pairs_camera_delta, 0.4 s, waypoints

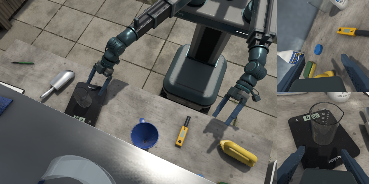R -216 -23 1044, -49 76 43, -70 -64 31, 80. L 349 111 889, -55 83 10, -22 -25 94, 80. Camera 1003, -4 -41 -91

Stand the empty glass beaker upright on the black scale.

R: position x=+45 y=-48 z=+2 rotation rx=-3.5 ry=-3.3 rz=+1.6 | L: position x=+0 y=+0 z=+0
